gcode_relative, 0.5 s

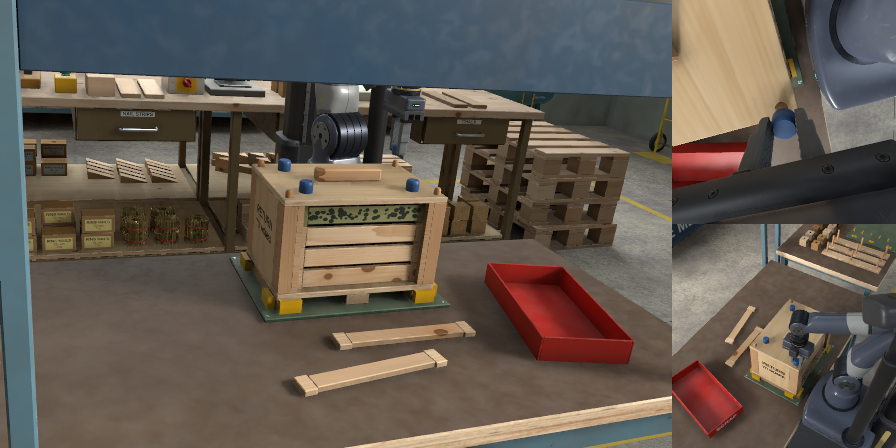R 252 67 268, 0 0 -100, -100 -1 0, 26. Base. Camera 1649 -642 635, -87 36 -34, 35 93 10

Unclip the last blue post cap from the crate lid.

G91 G1 X11.1 Y-17.1 Z0.7 A0.0 B0.0 C0.0 S13.9
